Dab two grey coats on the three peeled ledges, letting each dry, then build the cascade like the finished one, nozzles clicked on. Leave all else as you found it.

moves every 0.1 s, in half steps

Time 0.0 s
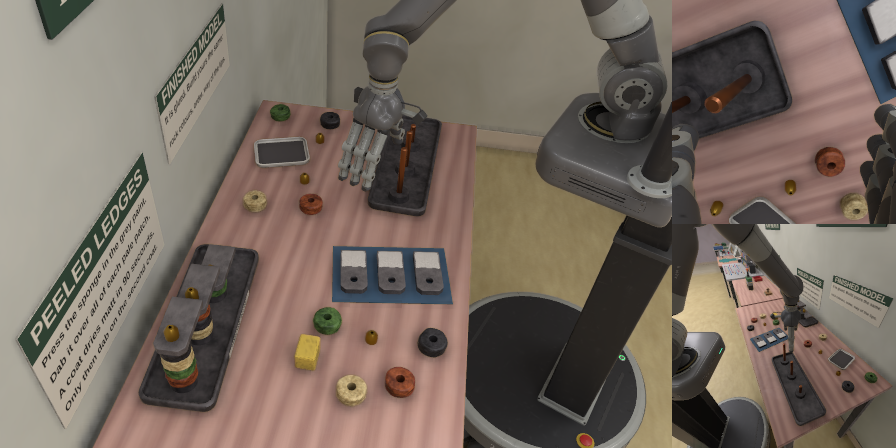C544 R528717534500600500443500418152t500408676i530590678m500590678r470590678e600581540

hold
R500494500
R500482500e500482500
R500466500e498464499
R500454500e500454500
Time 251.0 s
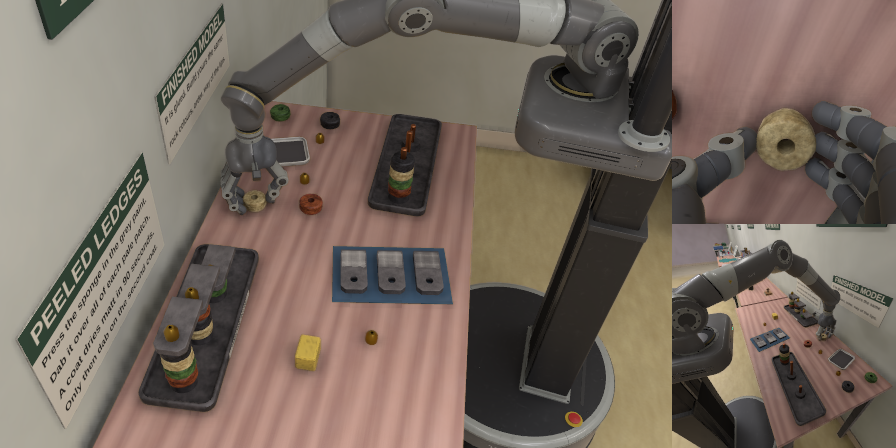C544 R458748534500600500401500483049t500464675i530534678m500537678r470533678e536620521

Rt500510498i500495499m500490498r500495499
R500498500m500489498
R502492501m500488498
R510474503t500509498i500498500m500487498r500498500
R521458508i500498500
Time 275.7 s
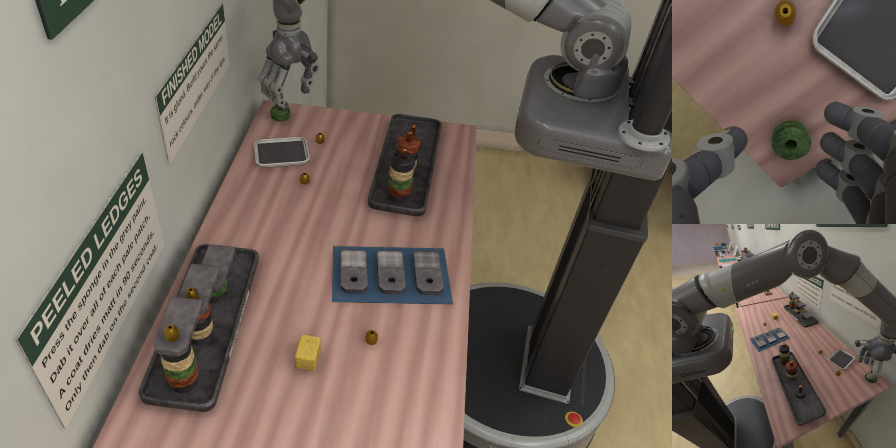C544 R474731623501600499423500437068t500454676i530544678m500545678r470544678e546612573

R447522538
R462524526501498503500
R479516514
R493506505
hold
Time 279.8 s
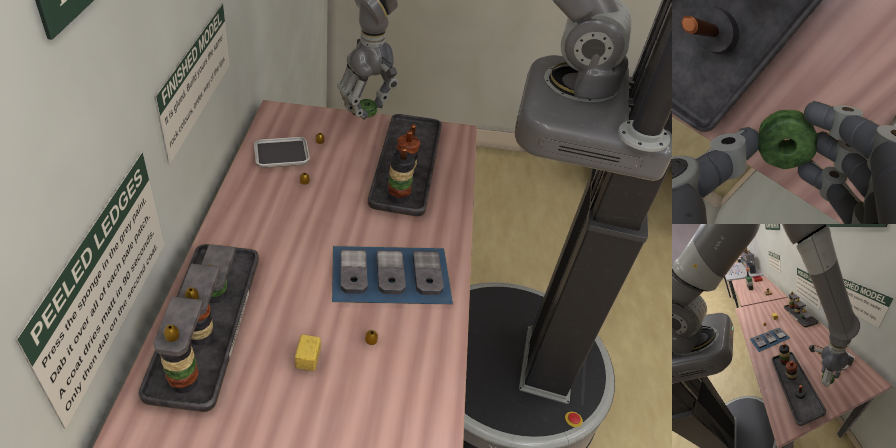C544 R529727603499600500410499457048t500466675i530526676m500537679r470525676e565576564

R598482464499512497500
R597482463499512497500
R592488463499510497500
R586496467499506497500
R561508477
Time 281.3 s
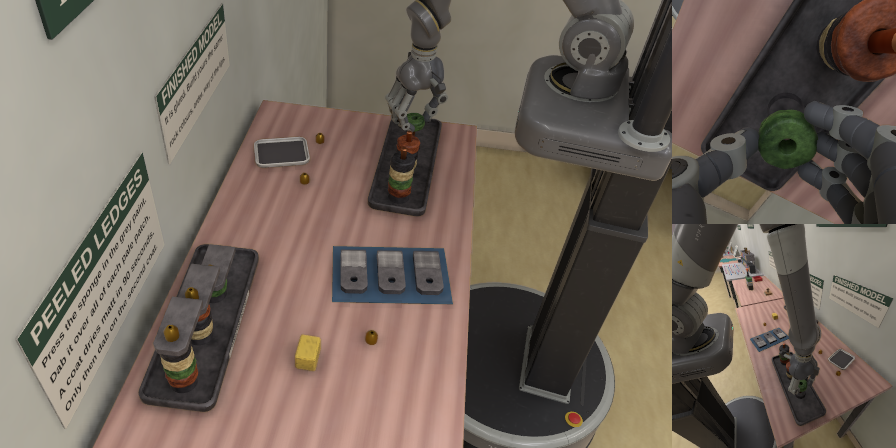C544 R556730592500600500406500466048t500466675i530526676m500537679r470525676e576567567

R500542500
R500544500
R500538500
R500528500500500500500
R500520500
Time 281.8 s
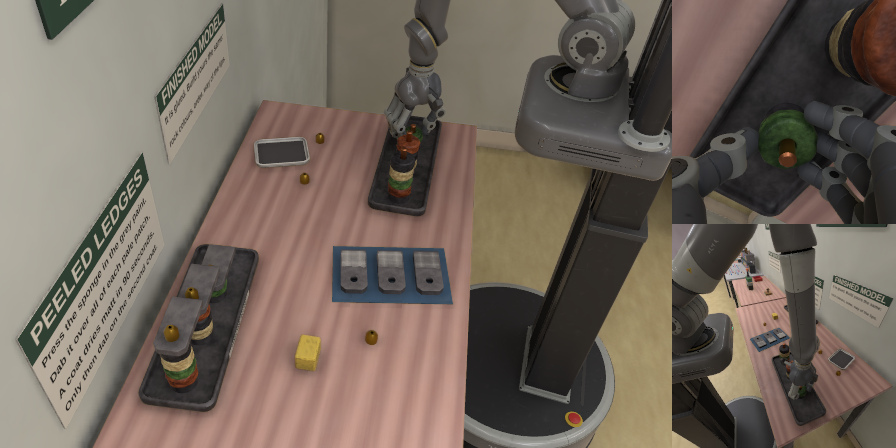C544 R556741592500600500406500466048t500466675i530526676m500537679r470525676e571575574

hold
hold
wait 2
Rt500507498m500489498
Rt500502499m500496499
R500498500t500499500i500501500m500501500r500501500
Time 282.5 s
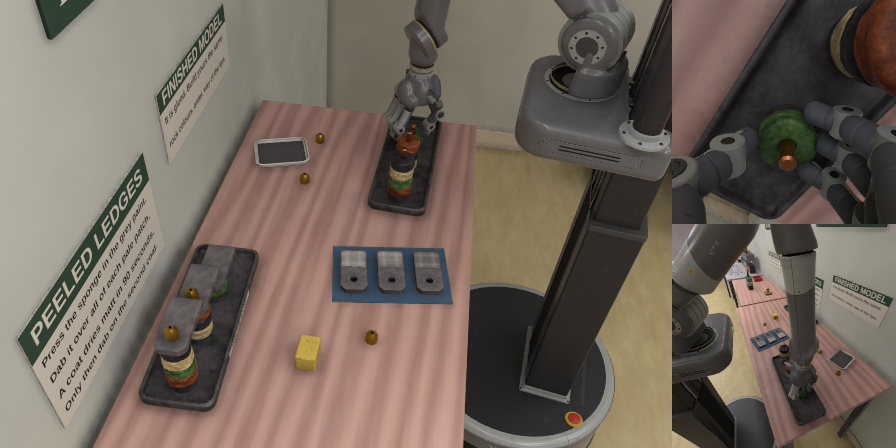C544 R556742592500600500406500466049t500465675i530526676m500538678r470526676e571576575

Rt500498500i500502500m500502500r500502500
R500498500t500497500i500504500m500503500r500504500
R500492500t500496500i500505500m500504500r500505500
R500470500t500488500i500516501m500511500r500516501
R501444498t500480501i500524502m500518500r500524502
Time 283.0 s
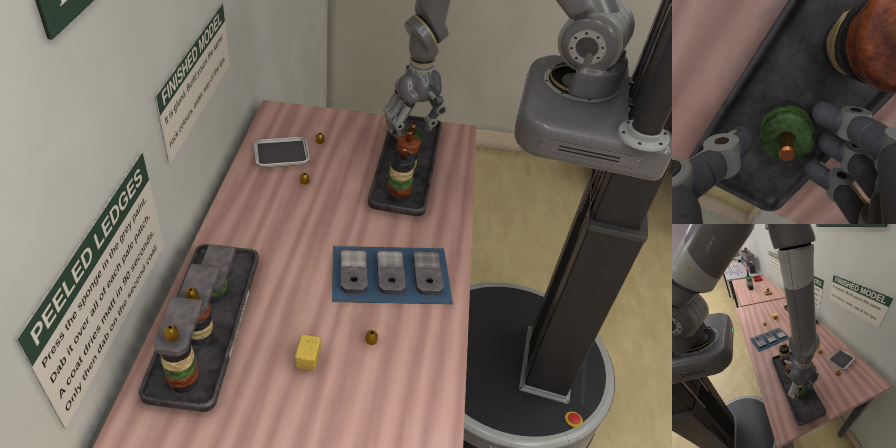C544 R556739592500600500406500466060t500460675i530534677m500544679r470533676e572574573

R498416490t500474500i500529501m500523499r500529501
R496400478t500476500i500527500m500524499r500529501e551432412
R487402460500496500500t500479500i500522500m500518500r500521500e554438406
R479414440498490499500m500509500r500513500
R466438425499480497500t500492500m500502500
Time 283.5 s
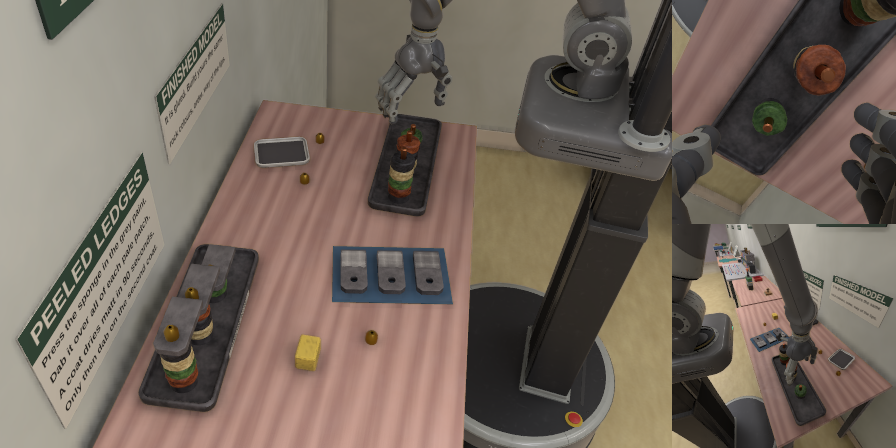C544 R553712582499600500408499460123t500427676i530572679m500574679r470572678e586557552

R457460411501472498500
R455480402500470500500
R461492395498470499500
R469498393498472499500
R476500392500472500500
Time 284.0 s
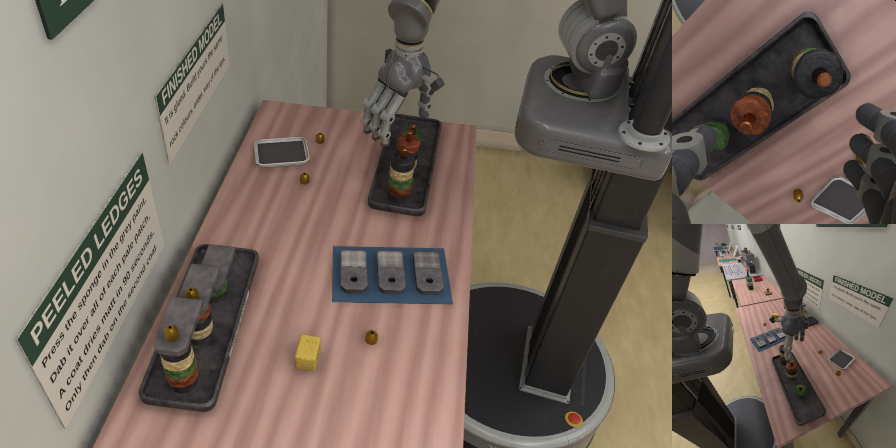C544 R542708554500600500423500437125t500425676i530573679m500573678r470573678e589554538

R484500389499472502500
R491500388497472501500
R500500388497470501500
R506500389497470501500e508500457
R508500390498470499500e508502457
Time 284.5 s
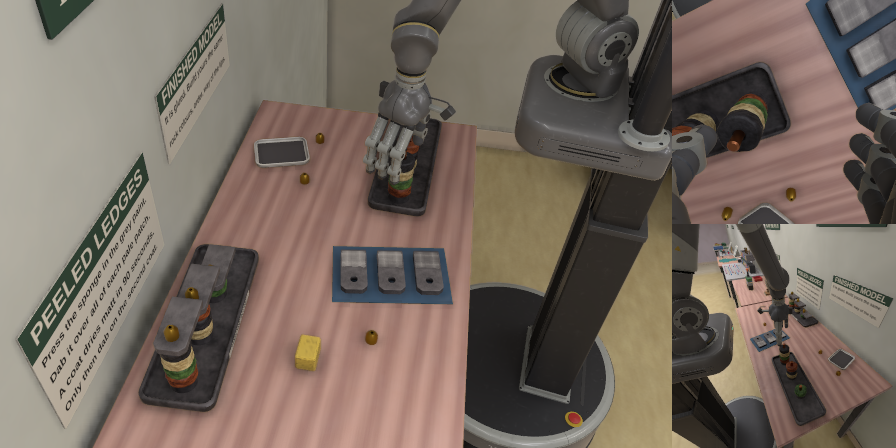C544 R540709523499600500443499418125t500425676i530573679m500573678r470573678e591554527

R508500390498468499500
R498502392497468501500
R487504393497470501500
R481516394498472499500
R480530401498472499500
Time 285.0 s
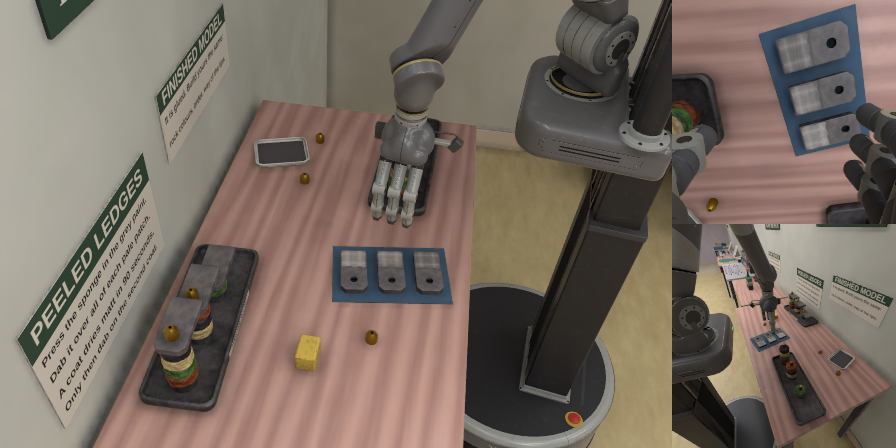C544 R538711494500600499469499405125t500425676i530573679m500573678r470573678e588558516

R484550416497470501500
R489566432497472501500
R492580453499474502500
R495582470499476502500
R497568487497480501500
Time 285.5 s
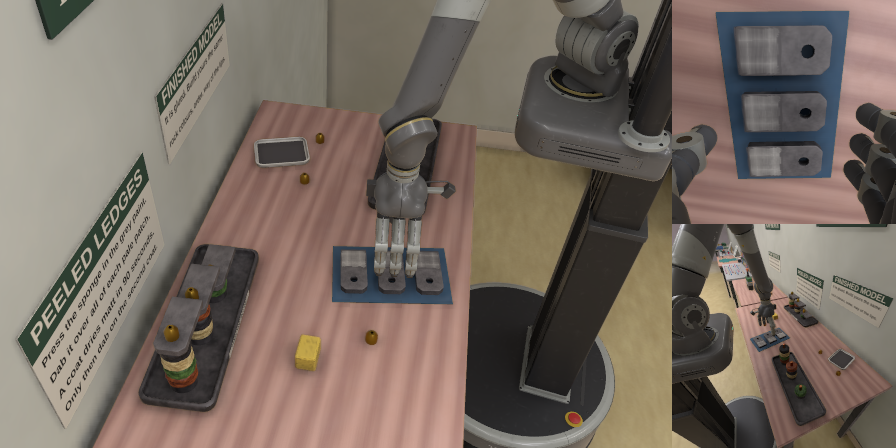C544 R535731479501600499494499400125t500425676i530573679m500573678r470573678e573571503

R499548497497486501500
R499524502
hold
hold
R499500502
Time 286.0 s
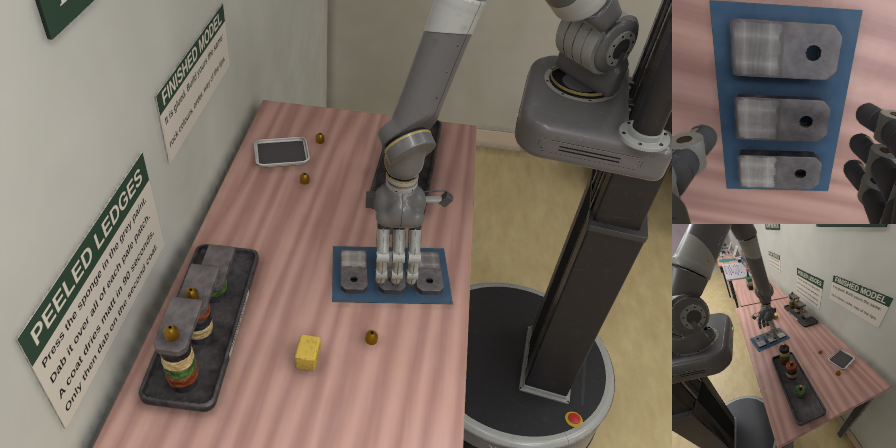C544 R535735479500600498499498400125t500425676i530573679m500573678r470573678e569576502

R499504502
R499522502
R499538502
R499544502
R500542500
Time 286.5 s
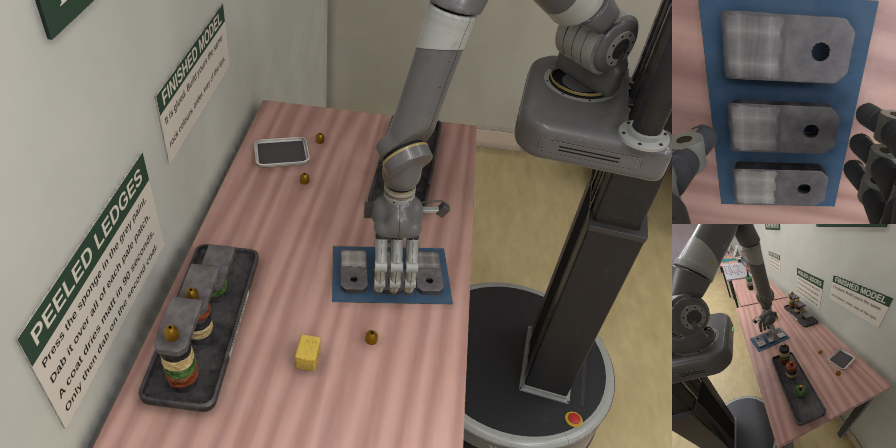C544 R535744479500600498499498400125t500425676i530573679m500573678r470573678e564581500

R500534500
R500524500
hold
R502502501
hold
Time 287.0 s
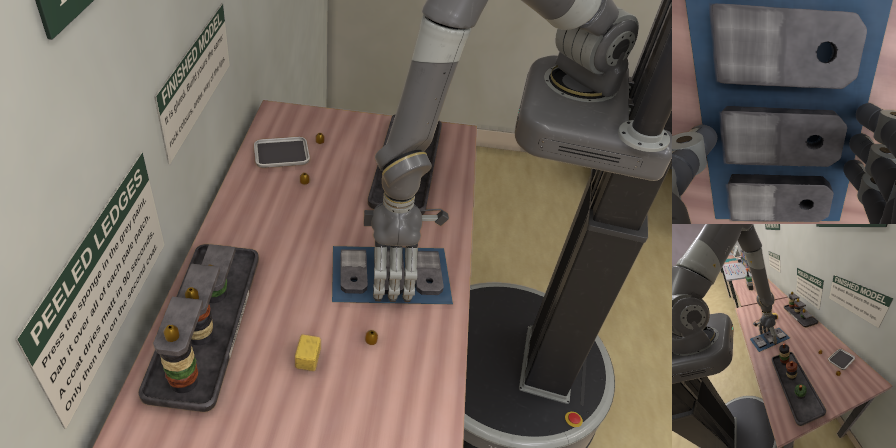C544 R535748479500600498499498400125t500425676i530573679m500573678r470573678e561585498

hold
Rt500505500i500497500m500497500r500497500
Rt500513500i500489500m500489500r500489500
R500500500m500489500r500489500
Ri500489500m500489500r500489500
Rt500493500i500489500m500501500r500489500
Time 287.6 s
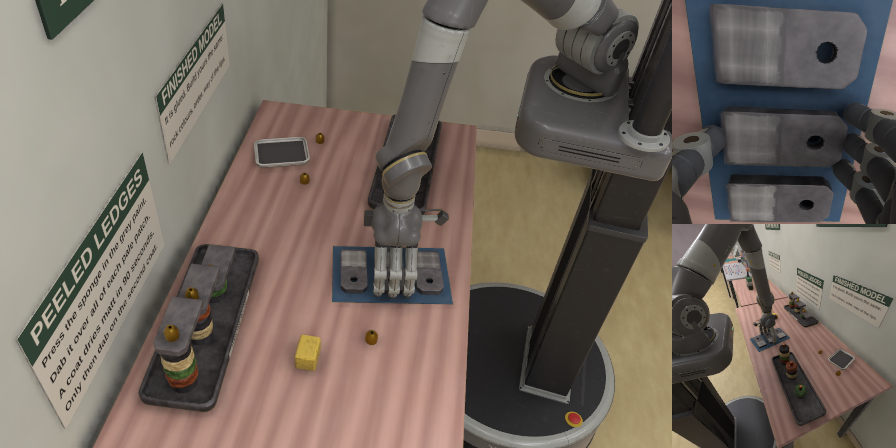C544 R535748479500600498499498400109t500433676i530561678m500566678r470560678e561585498

Rt500495500i500501500m500499500r500501500
Rt500502501i500502500m500497500r500501500
Rt500515500i500496500m500490500r500496500
Rt500519500i500491499m500488500r500491499
Ri500492500r500492500
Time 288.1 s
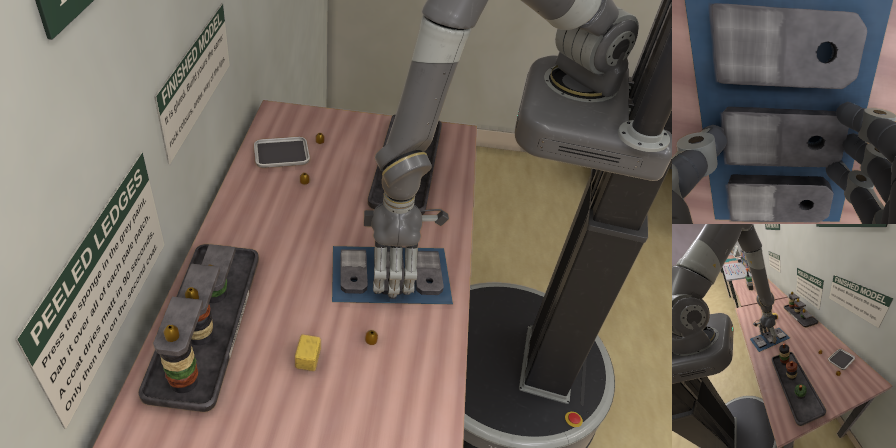C544 R535748479500600498499498400107t500436676i530554678m500566678r470553678e561585498

Rt500515500i500493500m500483501r500493500
R500496500t500515500i500495500m500480501r500494500
R500490500t500516499i500495499m500478500r500494499
R500468500m500478500
R499442502e534454513
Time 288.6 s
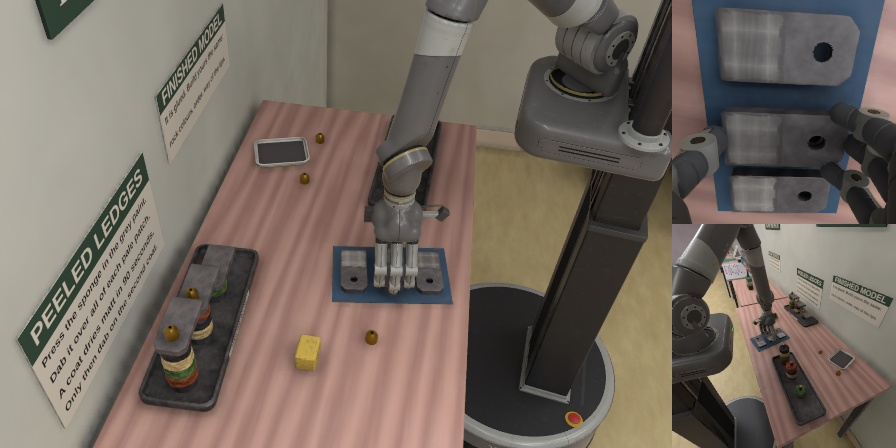C544 R535743479500600498499498400107t500436676i530549678m500566678r470549678e563583499

R501412503
R502396505
R504392518
R507396535
R509410558
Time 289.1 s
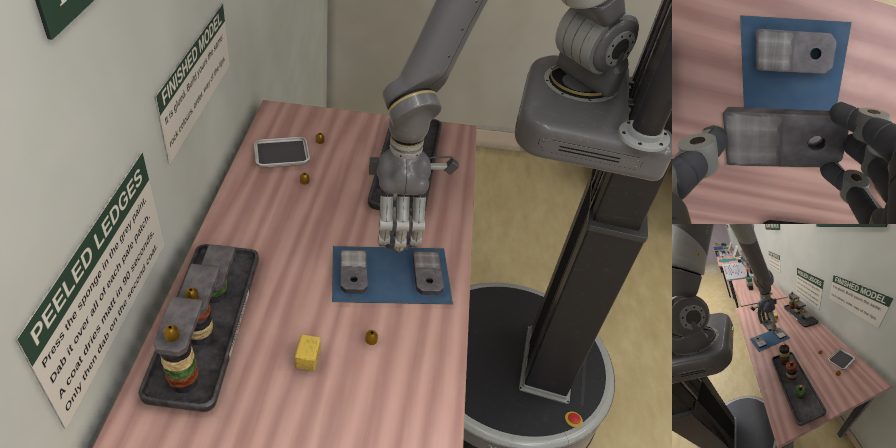C544 R536716485499600498499498400107t500436675i530549678m500566678r470549678e580564510

R512428580501504498500
R515452595501506498500
R518470603501506498500
R520484608500506500500
R516494611502506501500
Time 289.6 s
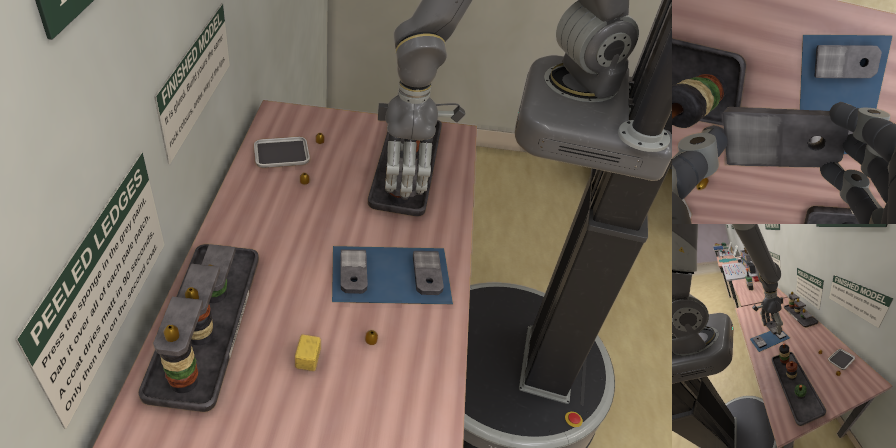C544 R540706509499600497494497400107t500436675i530549678m500566678r470549678e592554526

R503498611503508499500
R489496611501508498500
R489496611501506498500e500500531
R495496612503506499500
R505496610502506501500
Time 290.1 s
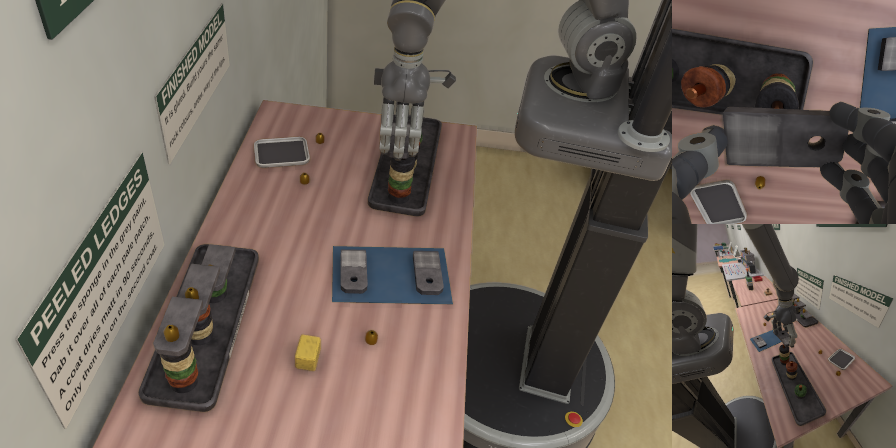C544 R540705542500600498487498401107t500436675i530549678m500566678r470549678e594553537

R512496609502506501500
R520496611502506501500
R527496607503506499500
R535498605501506498500
R540500603500506500500
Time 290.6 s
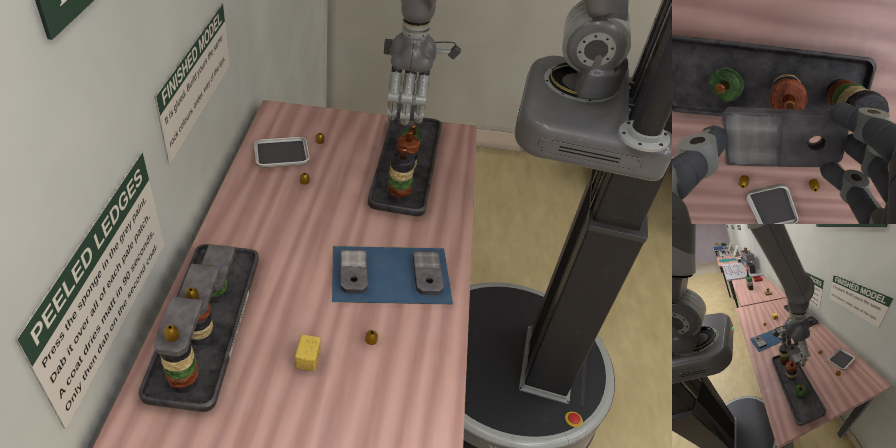C544 R548704572500600497482497402107t500436675i530549678m500566678r470549678e596553548

R544508600502508501500
R543518593503508499500
R531538585
R516556575
R508572555502502501500
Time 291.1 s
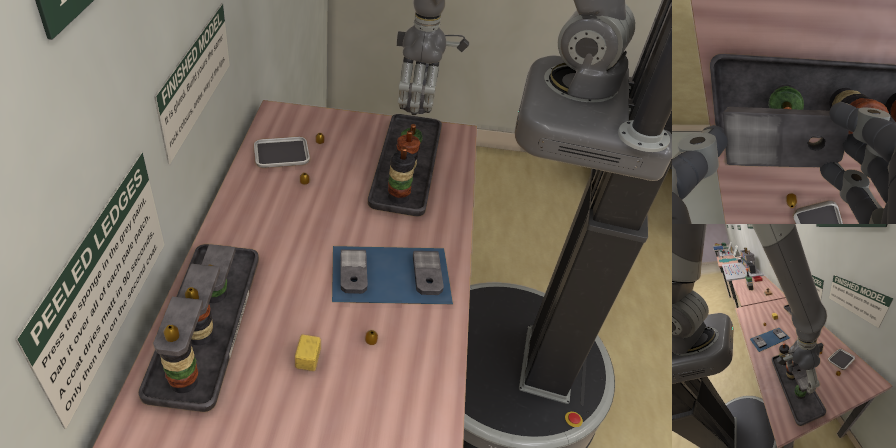C544 R557715595500600498478498403107t500436675i530549678m500566678r470549678e592557562

R505578534502502501500
R504566513e453542541
R501546503
R499524497
hold
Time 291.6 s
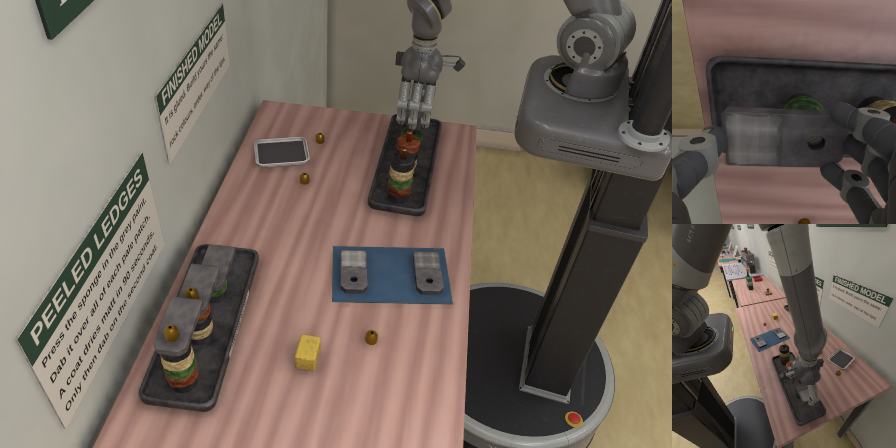C544 R557728598500600498477498403107t500436675i530549678m500566678r470549678e582567573

R500498500
hold
hold
R501502503
R503504508
R502506505
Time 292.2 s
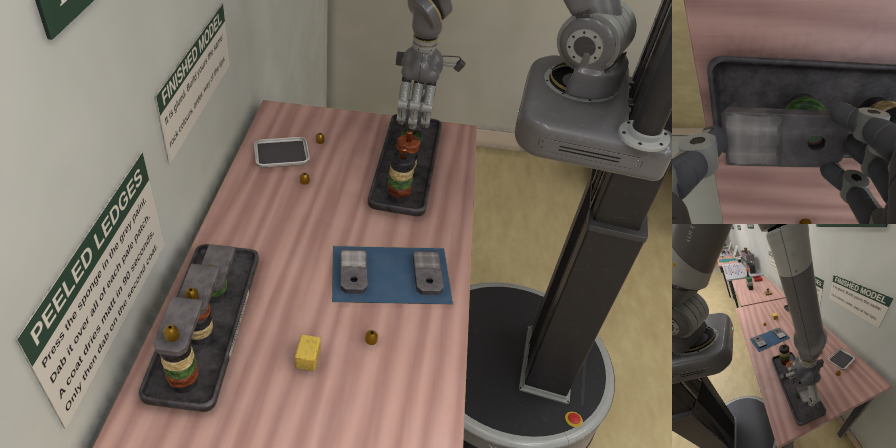C544 R558728599499600499477498403107t500436675i530549678m500566678r470549678e582567574

R499508502
R500510500
R501510498
R500508500
R502508501
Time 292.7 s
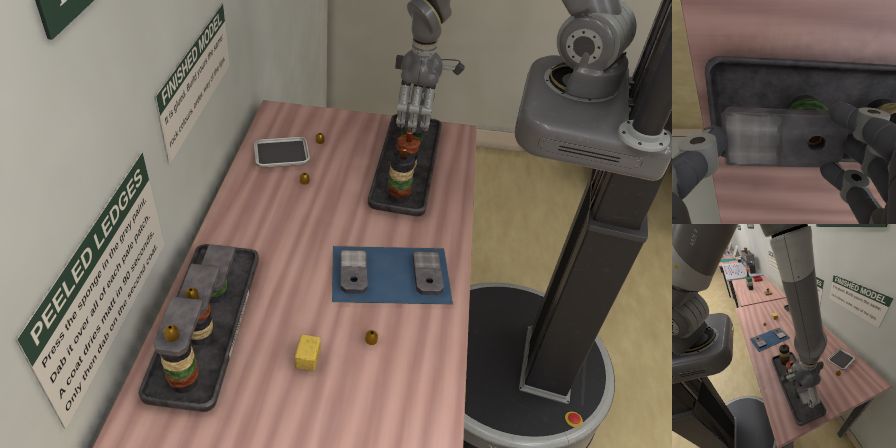C544 R558731599499600498477498403107t500436675i530549678m500566678r470549678e580569576

R502508501
R500508500
R500508500
R500510500
R500510500
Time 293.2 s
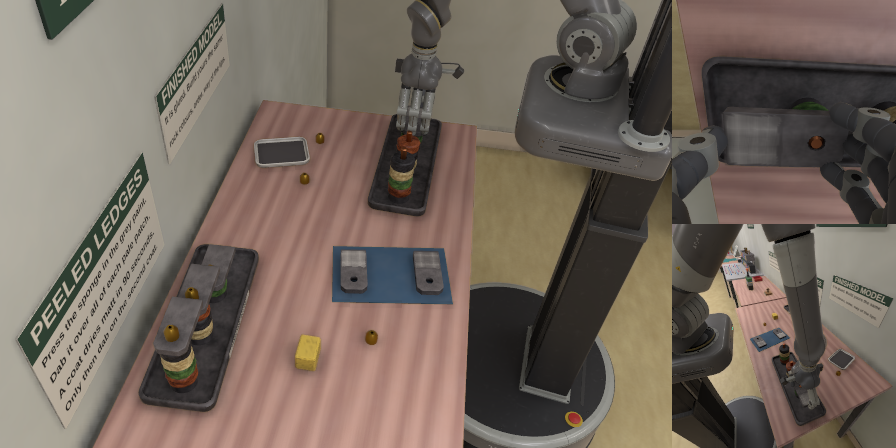C544 R558734599499600498477498403107t500436675i530549678m500566678r470549678e579571577

R500508500
R500508500
R500508500
hold
R498500499
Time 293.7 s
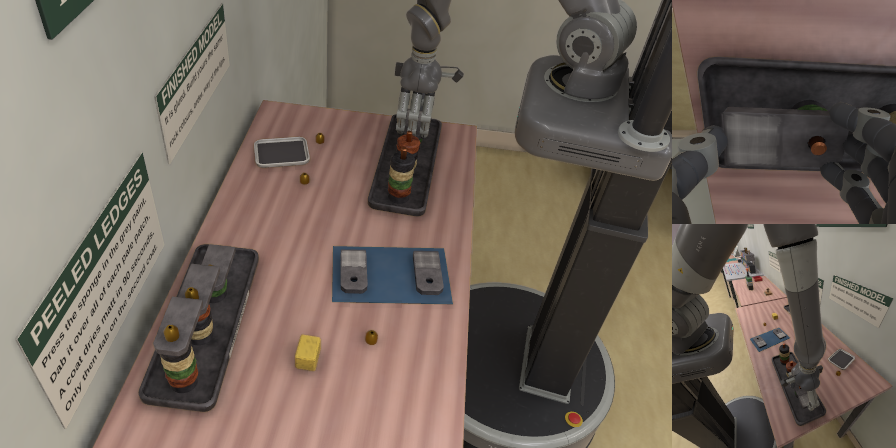C544 R558736600499600498477498403107t500436675i530549678m500566678r470549678e578573579

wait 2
Rt500514500i500499500m500483500r500498500
Rt500505500m500494500r500499500
Rt500499500i500501500m500501500r500501500
R500498500t500498500i500502500m500502500r500502500
R500496500t500497500i500504500m500503500r500503500
R502492501t500496500i500505500m500504500r500504500
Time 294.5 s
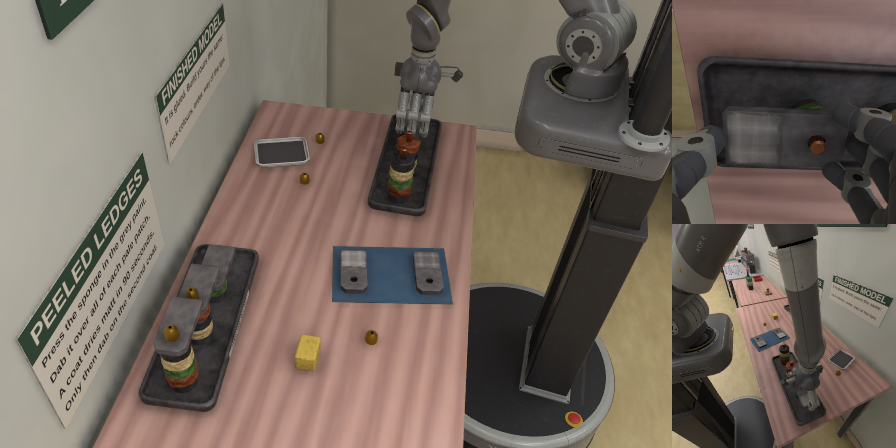C544 R558736599499600498477498403112t500434675i530551678m500568677r470551678e578572579

R502482501t500491500i500518500m500510500r500518500
R500468500t500489500i500520500m500511500r500520500
R501454498t500493500i500516500m500506500r500517500
R501450498t500497500m500500501
R500468500m500496500
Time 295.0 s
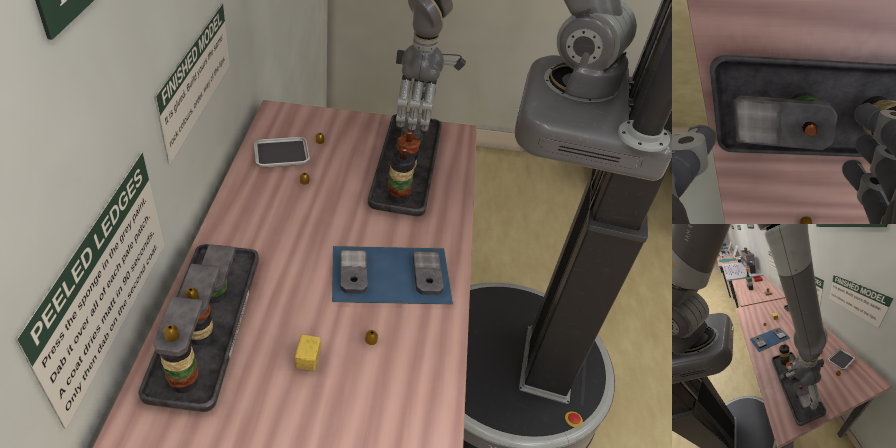C544 R558726599499600499477498403131t500424676i530573678m500579678r470572678e584566573

Rm500495500
R499500502
hold
R501494498t500505500i500496500m500495500r500496500
R500468496t500512500i500488500m500487500r500488500
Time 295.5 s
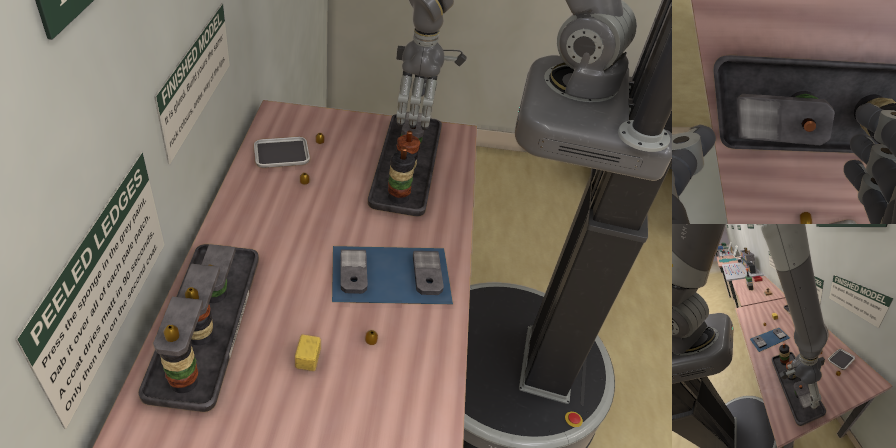C544 R558724599499600499477498403125t500424676i530572678m500573678r470572678e585564572

R499440488t500512500i500488500m500487500r500488500
R500422469t500509500i500488500m500487500r500488500
R499420448500504500500t500506500i500488500m500487500r500488500
R484438429498516499500t500505500i500488500m500487500r500488500
R468460417499528497500t500507500i500489500m500494500r500489500
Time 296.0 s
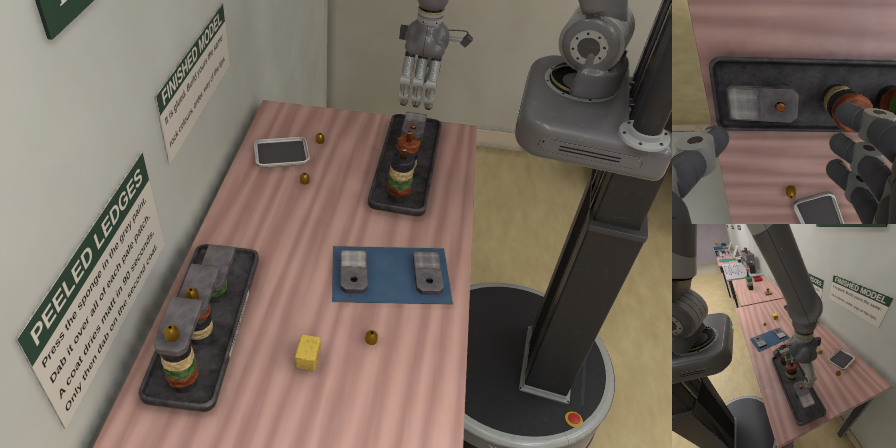C544 R556706589499600499472498404091t500437676i530553678m500551678r470553678e597553556

R455482410499532497500t500509500i500495500m500495500r500495500e497492445
R451496406498532499500t500510500i500496500m500496500r500496500
R456504404500530500500t500510500
R463504403500528500500t500501500i500497500r500497500
R471504398497528501500t500505500i500495500m500496500r500495500
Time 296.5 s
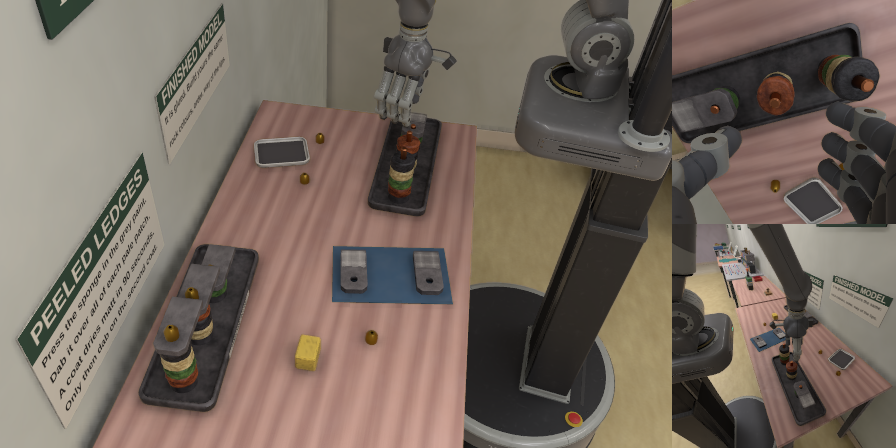C544 R544704563499600499445499416074t500448676i530546678m500546678r470546678e595552542

R476504396497528501500t500501500i500499500m500499500r500499500
R482506397499526502500t500507500i500498500m500497500r500498500
R489506398499524502500t500503500i500502500m500501500r500502500
R497504395498524499500
R504504394498526499500
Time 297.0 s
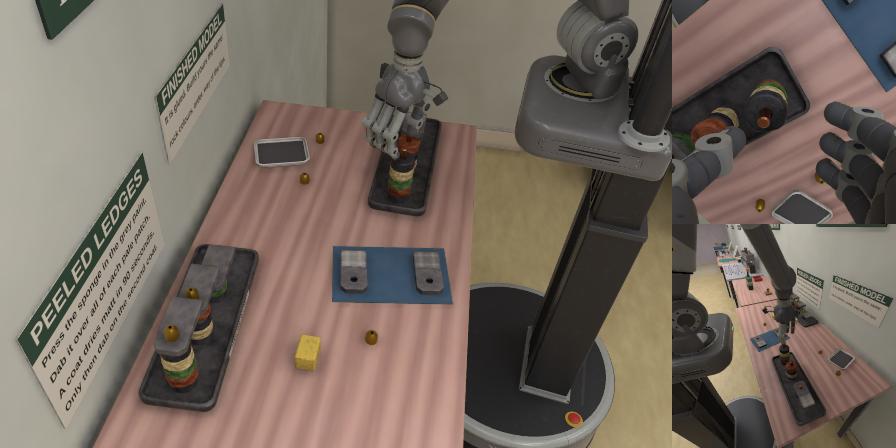C544 R539706535499600499426499432069t500452676i530545678m500544678r470545678e593553531

R510504395499526502500
R518504397499526502500
R526504399498526499500e513502451
R530506401498526499500
R535508403497528501500
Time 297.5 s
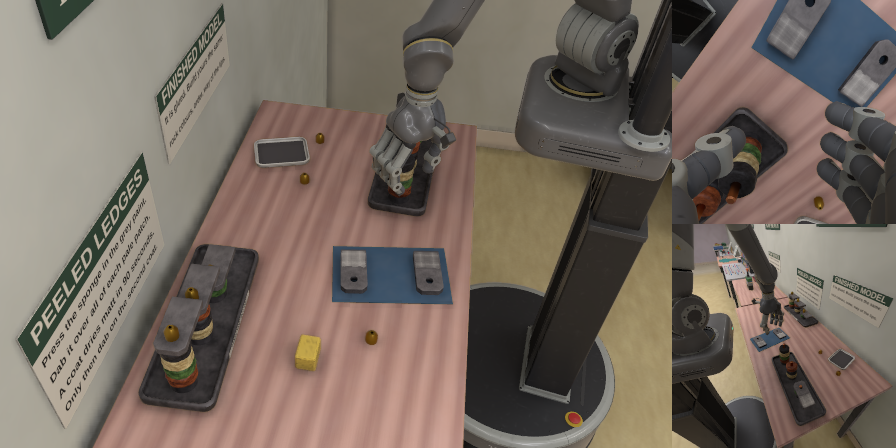C544 R544707506499600500412499453069t500452676i530545678m500545678r470545678e596554517

R542512407497530501500
R547526416500530500500
R545542424500532500500
R529558434498530499500
R513570448497528501500
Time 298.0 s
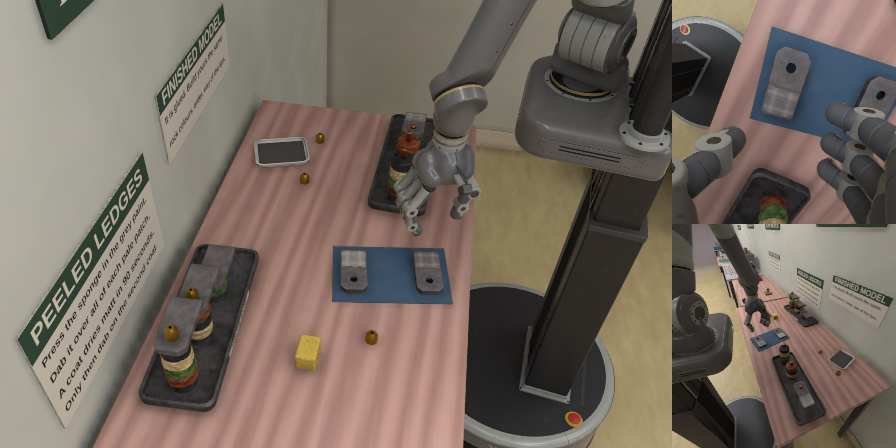C544 R555716483499600501402499481069t500452676i530545678m500545678r470545678e596559501

R503578463497526501500
R501578476498524499500
R499562488498520499500
R499544497497514501500
R499522502
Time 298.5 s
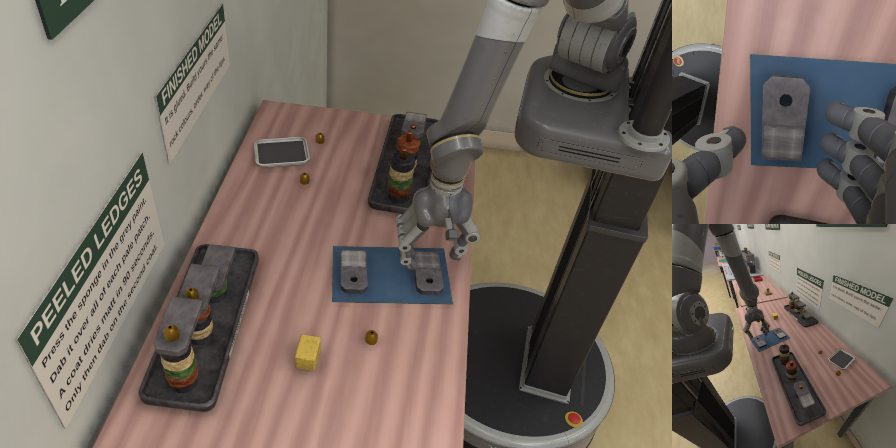C544 R555735477499600500400499501069t500452676i530545678m500545678r470545678e584571489

hold
hold
R500498500500500500500
R500500500
R500504500
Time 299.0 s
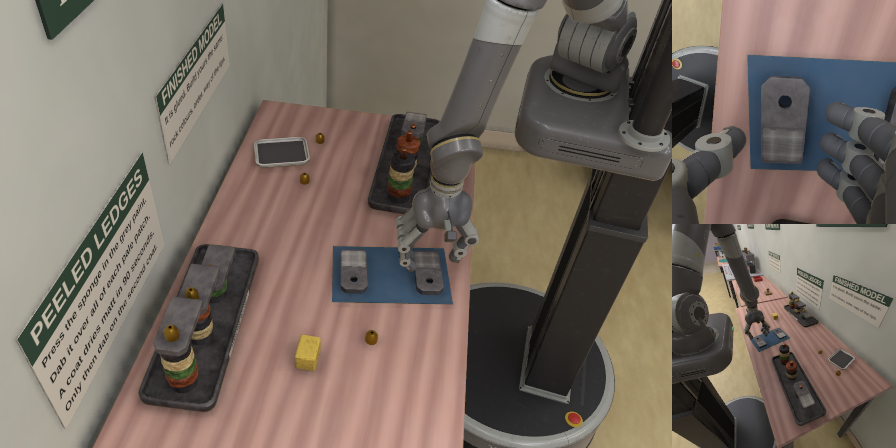C544 R555735477498600500400498502069t500452676i530545678m500545678r470545678e583572489

R500520500
R500538500500498500500
R500546500
R500542500
R499532502
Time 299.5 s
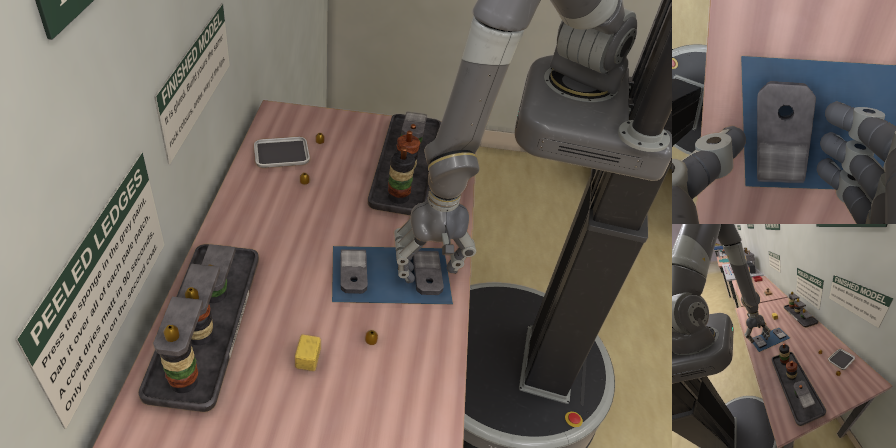C544 R555745477499600500400499501069t500452676i530545678m500545678r470545678e576579486

R499522502
R500512500
hold
hold
hold
Rt500508500i500492500m500492500r500492500
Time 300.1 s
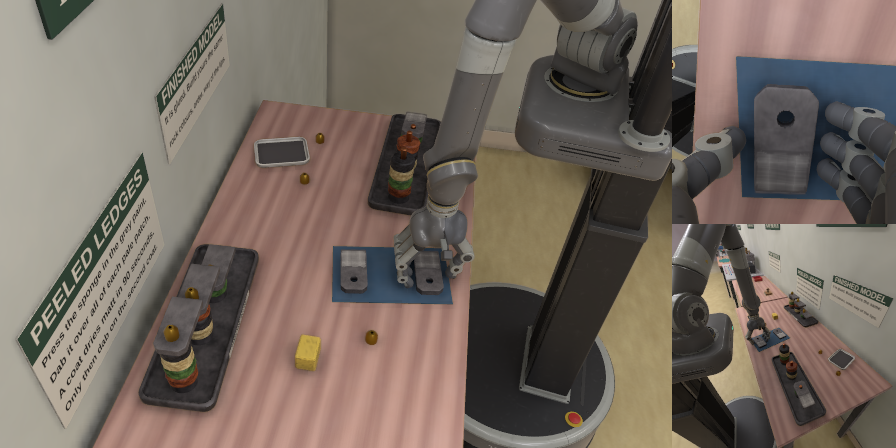C544 R555748477498600500400498501069t500452676i530545678m500545678r470545678e573582486

Rt500512500i500488500m500488500r500488500
Rt500512500i500488500m500488500r500488500
Rt500512500i500488500m500488500r500488500
Rt500501500i500500499m500499500r500499500
Rt500507498i500499499m500498499r500498499
Rt500513496i500496498m500495498r500495498
Rt500516496i500493499m500492498r500492498
